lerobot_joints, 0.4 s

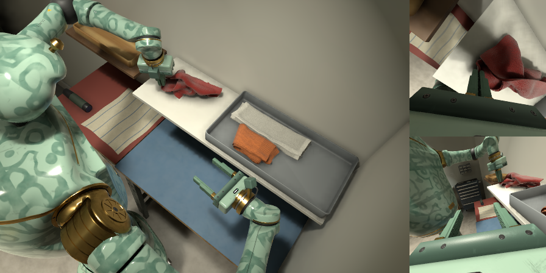R joints 33 69 -52 102 -43 81 -127, 345 -211 1175, -13 99 -6, 99 13 0, 70. L joints 91 41 -92 110 -133 104 80, 450 172 1151, 16 2 -99, 67 -73 10, 3. Torso joints 490. Base. Camera 69 -477 1960, 37 39 -84, 77 -63 5
{"right_j1.pos": 33.5, "right_j2.pos": 69.3, "right_j3.pos": -52.2, "right_j4.pos": 101.8, "right_j5.pos": -43.5, "right_j6.pos": 81.4, "right_j7.pos": -126.8, "right_grip.pos": 64, "left_j1.pos": 90.9, "left_j2.pos": 41.3, "left_j3.pos": -91.5, "left_j4.pos": 110.2, "left_j5.pos": -133.1, "left_j6.pos": 103.9, "left_j7.pos": 79.9, "left_grip.pos": 2, "t1.pos": 489.8, "forward.pos": 0.0, "left.pos": 0.0, "turn_left.pos": 0.0}

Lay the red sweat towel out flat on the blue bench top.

{"right_j1.pos": 33.5, "right_j2.pos": 69.3, "right_j3.pos": -52.2, "right_j4.pos": 101.9, "right_j5.pos": -43.4, "right_j6.pos": 81.4, "right_j7.pos": -126.8, "right_grip.pos": 64, "left_j1.pos": 100.4, "left_j2.pos": 37.6, "left_j3.pos": -89.8, "left_j4.pos": 105.4, "left_j5.pos": -126.0, "left_j6.pos": 112.0, "left_j7.pos": 70.7, "left_grip.pos": 0, "t1.pos": 489.8, "forward.pos": 0.0, "left.pos": 0.0, "turn_left.pos": 0.0}
